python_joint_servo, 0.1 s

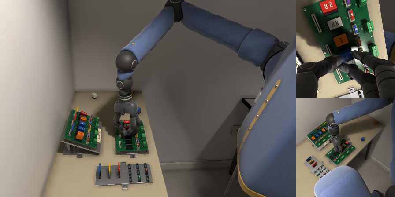R joints 105 28 -120 113 -66 8 -13, 662 -111 64, -8 -1 -100, -99 -7 8, 4, tips 0 -18 175, 15 23 178, -15 -6 171. Torso joints 705. Base. Camera 312 745 748, 25 -84 -47, -94 -32 7
arm.servo_j([1.837, 0.495, -2.097, 1.967, -1.144, 0.138, -0.221])
arm.gripper.move(0.004)
arm.move_thumb(0.000, -0.018, 0.175)
arm.move_index(0.015, 0.023, 0.178)
arm.move_middle(-0.015, -0.006, 0.171)
torso.move(0.705)
base.move(0.000, 0.000, 0.000)

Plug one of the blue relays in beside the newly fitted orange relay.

arm.servo_j([1.826, 0.497, -2.102, 1.964, -1.136, 0.129, -0.225])
arm.gripper.move(0.000)
arm.move_thumb(0.000, 0.008, 0.162)
arm.move_index(0.015, -0.006, 0.168)
arm.move_middle(-0.015, -0.013, 0.168)
